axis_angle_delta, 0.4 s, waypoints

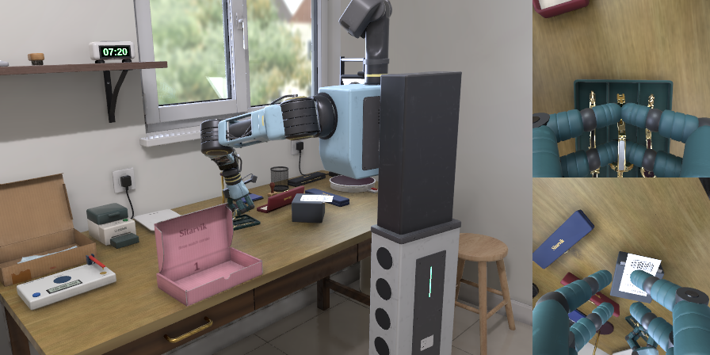R 422 -180 238, 17 13 -98, -86 50 -8, 17, tips 19 -16 131, 19 16 131, -19 17 131, -19 -16 131. L 554 163 29, 1 -25 -97, -100 -4 0, 0, tips 19 7 108, 19 -7 108, -19 -6 108, -19 6 107. Base. Camera -930 896 584, 85 -47 -25, -50 -87 -3

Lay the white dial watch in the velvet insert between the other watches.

right position: 0.0 0.0 0.0; rotation: -0.85 -0.02 0.52 0.3; gripper: 1.7; thumb: 0.0 -0.1 0.0; index: 0.0 0.1 0.0; middle: 0.0 0.1 0.0; ring: 0.0 0.0 0.0
left position: -0.1 0.3 -2.1; rotation: 1.00 0.04 0.00 6.9; thumb: 0.0 -0.3 -0.2; index: 0.0 0.5 -0.3; middle: 0.0 0.3 -0.2; ring: 0.0 -0.3 -0.2
base: 0.0 0.1 0.0
